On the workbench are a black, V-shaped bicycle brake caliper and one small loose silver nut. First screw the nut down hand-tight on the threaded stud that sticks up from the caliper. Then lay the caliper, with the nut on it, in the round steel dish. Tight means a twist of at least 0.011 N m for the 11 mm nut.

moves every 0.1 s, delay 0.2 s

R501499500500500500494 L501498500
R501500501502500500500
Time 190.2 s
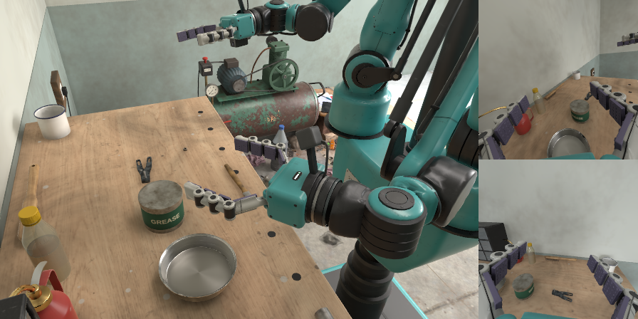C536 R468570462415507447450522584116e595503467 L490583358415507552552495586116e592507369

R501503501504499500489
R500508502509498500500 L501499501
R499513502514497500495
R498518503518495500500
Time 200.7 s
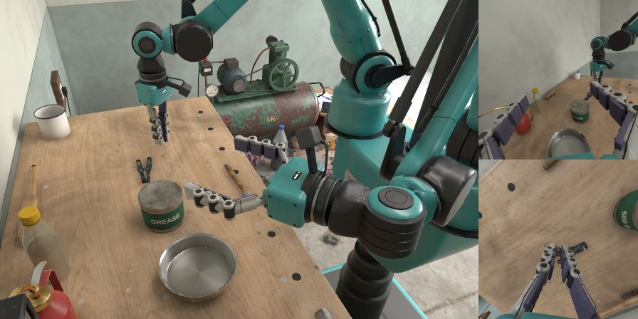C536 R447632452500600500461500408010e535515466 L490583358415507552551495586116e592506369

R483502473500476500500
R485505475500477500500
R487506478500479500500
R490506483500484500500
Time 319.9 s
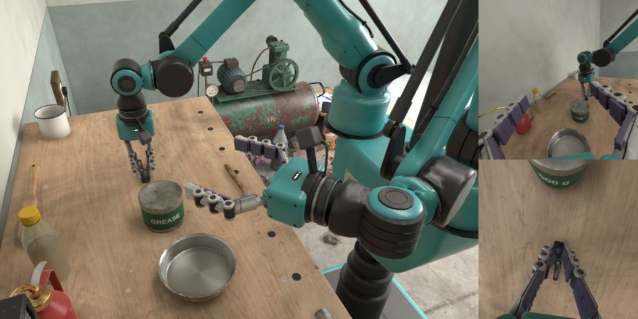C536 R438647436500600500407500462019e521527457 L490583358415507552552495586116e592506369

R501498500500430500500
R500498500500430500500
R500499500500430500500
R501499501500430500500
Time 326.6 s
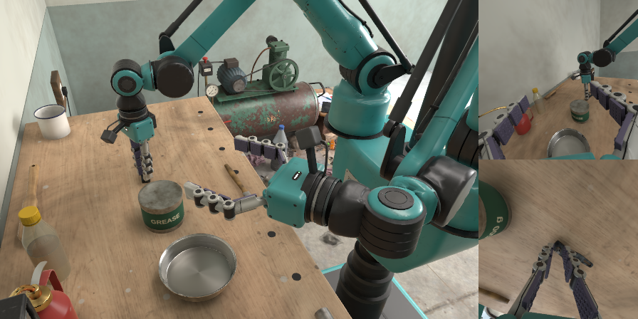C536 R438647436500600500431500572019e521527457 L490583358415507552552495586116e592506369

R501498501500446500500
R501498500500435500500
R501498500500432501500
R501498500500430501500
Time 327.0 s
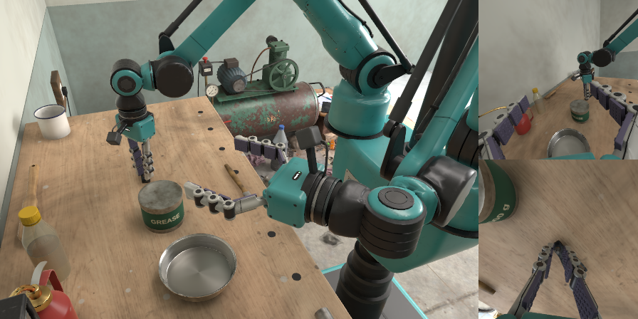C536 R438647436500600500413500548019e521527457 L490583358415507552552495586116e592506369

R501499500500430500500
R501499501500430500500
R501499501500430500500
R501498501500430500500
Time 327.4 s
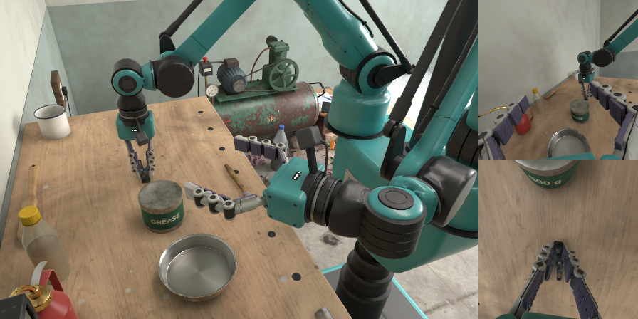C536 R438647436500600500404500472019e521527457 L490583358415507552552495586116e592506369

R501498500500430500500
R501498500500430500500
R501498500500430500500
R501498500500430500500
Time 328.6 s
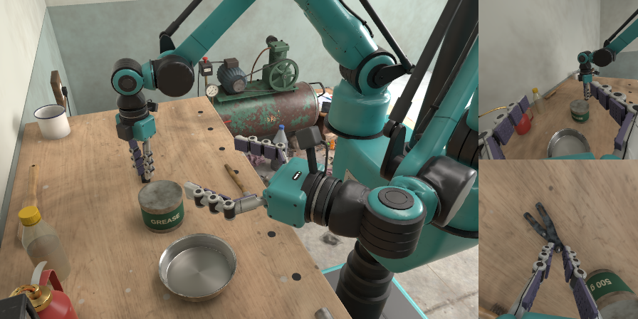C536 R438647436500600500590500457019e521527457 L490583358415507552552495586116e592506369

R501498501500430501500
R501498501500430501500
R501498501500430501500
R501498500500430500500
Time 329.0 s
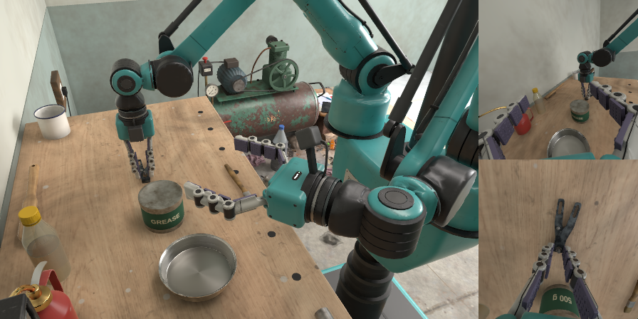C536 R438647436500600500593500536019e521527457 L490583358415507552552495586116e592506369

R501498500500441500500
R501498500500463500500
hold
hold
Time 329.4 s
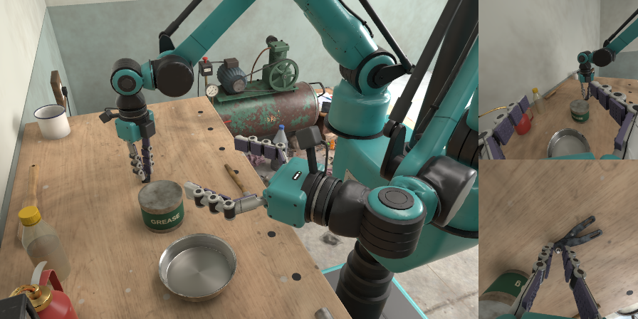C536 R438647436500600500541500591019e521527457 L490583358415507552552495586116e592506369

hold
hold
R501499500500500500489
hold
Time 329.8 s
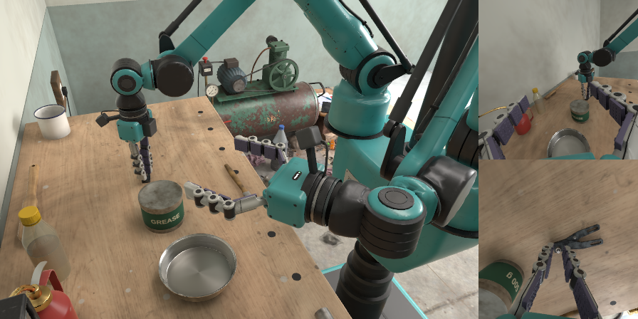C536 R438647436500600500528500596019e521527457 L490583358415507552552495586116e592506369

hold
hold
R501498501500504500500
R501499501500522500497
R501500501500544500500
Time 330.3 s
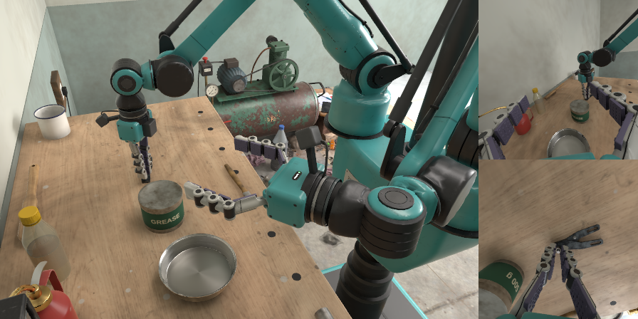C536 R438647436500600500528500596010e521527457 L490583358415507552552495586116e592506369

R501500501500560500500
R501500500500567500500
R501500500500569500500
R501500500500570500500
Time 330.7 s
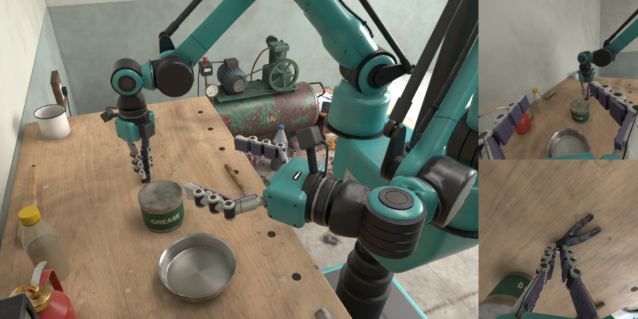C536 R438647436500600500562500579010e521527457 L490583358415507552552495586116e592506369

R501500500500571500500
R501500500500571500500
R501500500500571500500
R500500500500570500500
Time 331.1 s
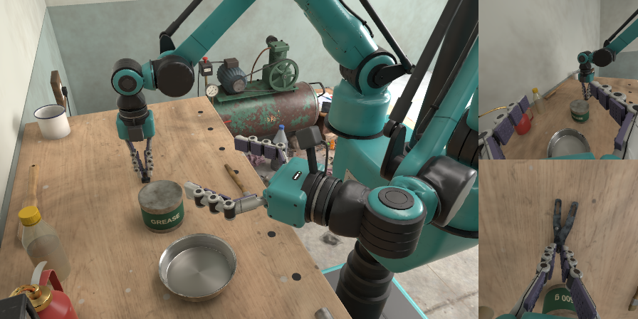C536 R438647436500600500599500511010e521527457 L490583358415507552552495586116e592506369

R500500500500570500500
R500500501499570500500
R500500501499570500500
R500500501499571500500
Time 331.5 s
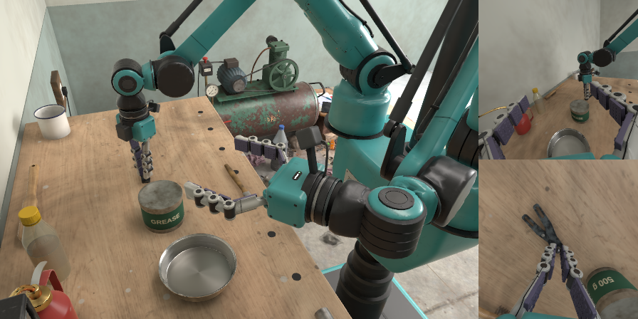C536 R438647436500600500577500436010e521527457 L490583358415507552552495586116e592506369

R500500501500571500500
R500500501500571500500
R501500500500570500500
R501500501500570500500
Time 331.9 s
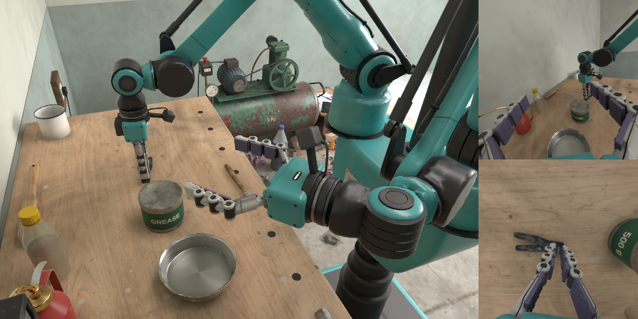C536 R438647436500600500507500400010e521527457 L490583358415507552552495586116e592506369

R501500501499570500500
R501500501499570500500
R501500501500571500500
R501500501500571500500
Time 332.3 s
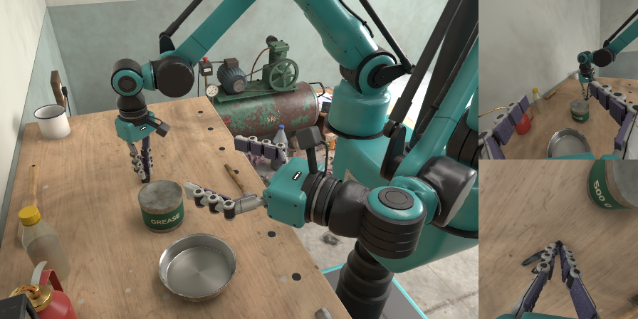C536 R438647436500600500433500426010e521527457 L490583358415507552552495586116e592506369

R501500501500571500500
R501500501500570500500
R501500501500570500500
R501499501500566500500
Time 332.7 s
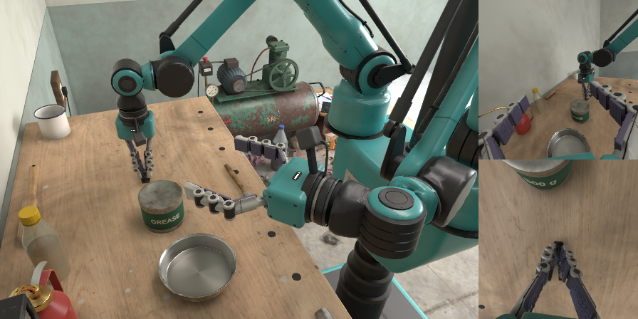C536 R438647436500600500400500498010e521527457 L490583358415507552552495586116e592506369

R501499501500548500500
R501499501500527500500
hold
hold
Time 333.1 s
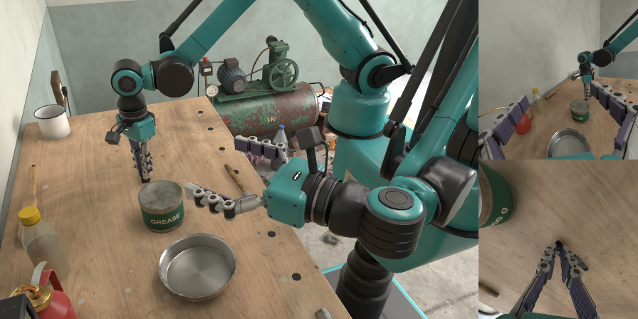C536 R438647436500600500424500565010e521527457 L490583358415507552552495586116e592506369

hold
hold
R501499500500500500509
hold
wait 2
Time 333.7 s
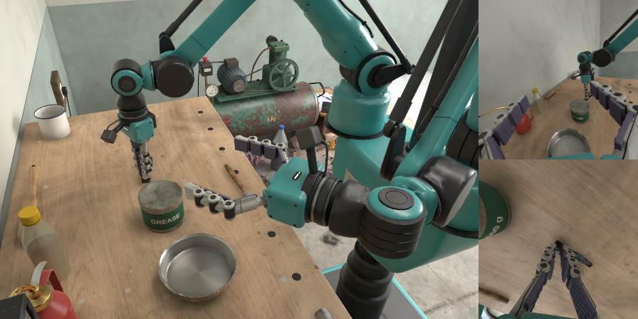C536 R438647436500600500431500572010e521527457 L490583358415507552552495586116e592506369

hold
hold
R501498501500488500500
R501498501500466500500
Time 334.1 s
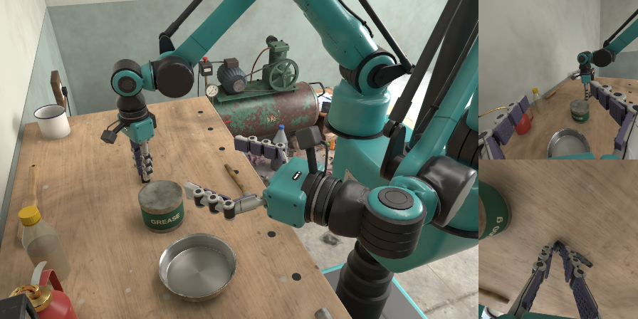C536 R438647436500600500431500572019e521527457 L490583358415507552552495586116e592506369

R501498501500446500500
R501498500500435500500
R500498500500432500500
R500499500500430500500
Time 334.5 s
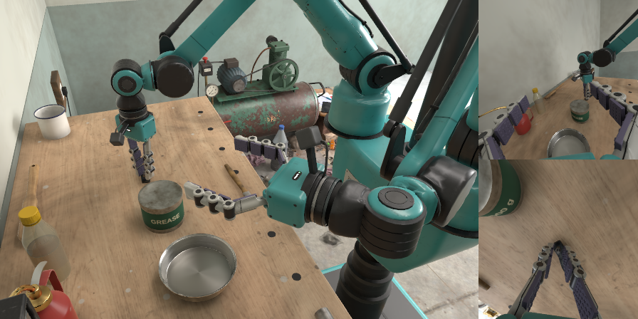C536 R438647436500600500408500540019e521527457 L490583358415507552552495586116e592506369

R500499501500430500500
R501499501500430500500
R501498501500430500500
R501498500500430500500
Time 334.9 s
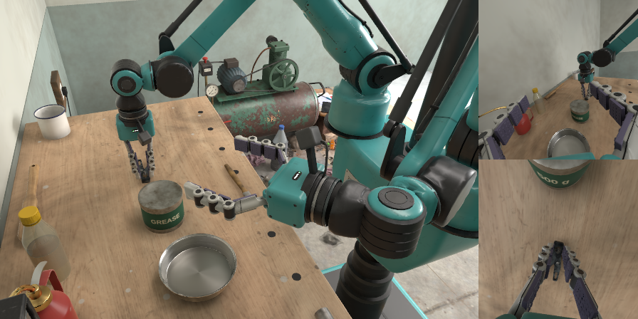C536 R438647436500600500407500462019e521527457 L490583358415507552552495586116e592506369

R501498500500430500500
R501498500500430500500
R501499500500430500500
R501499500500430500500
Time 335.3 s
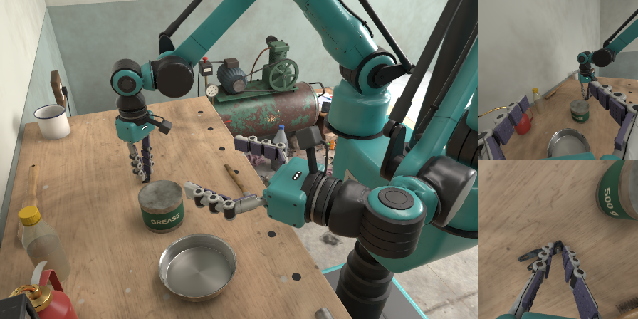C536 R438647436500600500463500407019e521527457 L490583358415507552552495586116e592506369

R501499500500429500500
R501498501500429500500
R501498501500430500500
R501498501500430500500
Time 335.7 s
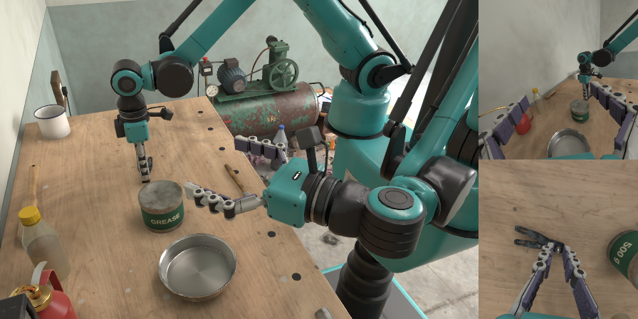C536 R438648436500600500541500409019e521527457 L490583358415507552552495586116e592506369

R501498500500430500500
R501498500500430500500
R501498500500430501500
R501499500500430501500
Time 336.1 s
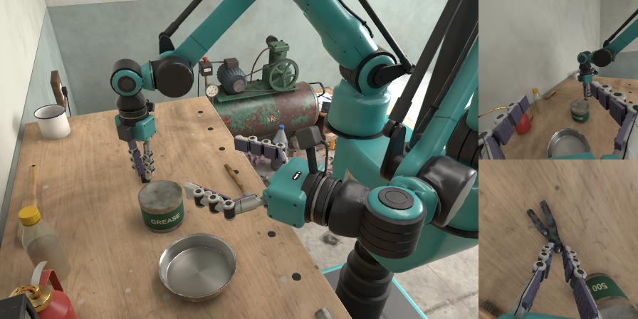C536 R438647436500600500594500467019e521527457 L490583358415507552552495586116e592506369

R501499501500430500500
R501499501500430500500
R500498501500430500500
R501498500500430500500
